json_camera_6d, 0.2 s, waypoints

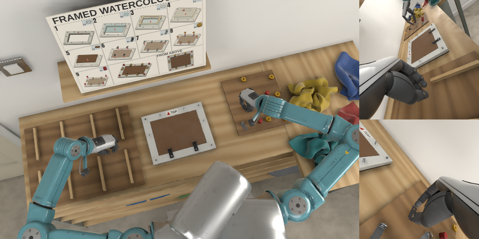R 267 -54 1388, -1 35 94, -47 -83 31, 7, tips 15 31 124, 15 62 125, 6 44 74. L -267 118 1294, 0 35 94, -81 55 -21, 6, tips 15 -37 125, 24 -57 125, 6 -57 126. Base. Camera 2159, 0 -36 -93
{"right": {"position": [0.267, -0.054, 1.388], "rotation": [-0.885, 0.434, -0.170, -0.466, -0.830, 0.307], "gripper": 0.007, "thumb": [0.015, 0.031, 0.124], "index": [0.015, 0.062, 0.125], "middle": [0.006, 0.044, 0.074]}, "left": {"position": [-0.267, 0.118, 1.294], "rotation": [0.583, 0.760, -0.288, -0.813, 0.545, -0.206], "gripper": 0.006, "thumb": [0.015, -0.037, 0.125], "index": [0.024, -0.057, 0.125], "middle": [0.006, -0.057, 0.126]}, "base": [0.000, 0.000, 0.000]}

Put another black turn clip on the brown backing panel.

{"right": {"position": [0.280, -0.060, 1.401], "rotation": [-0.878, 0.448, -0.169, -0.479, -0.821, 0.311], "gripper": 0.006, "thumb": [0.015, 0.032, 0.124], "index": [0.015, 0.062, 0.125], "middle": [0.006, 0.044, 0.074]}, "left": {"position": [-0.267, 0.118, 1.294], "rotation": [0.583, 0.760, -0.288, -0.813, 0.545, -0.206], "gripper": 0.005, "thumb": [0.015, -0.037, 0.125], "index": [0.024, -0.057, 0.125], "middle": [0.006, -0.057, 0.126]}, "base": [0.000, 0.000, 0.000]}
